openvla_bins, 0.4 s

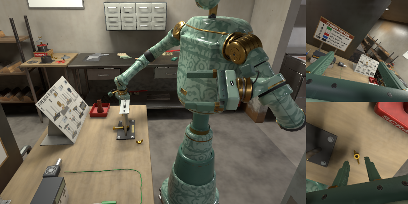R -206 47 1401, 0 88 47, -66 -35 66, 38. L 105 -37 562, -98 -3 20, 15 -75 64, 110. Base. Camera 757, 1 -88 -47

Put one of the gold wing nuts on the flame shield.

128 147 138 128 128 128 87 128 128 128 128 128 128 255 128 128 128
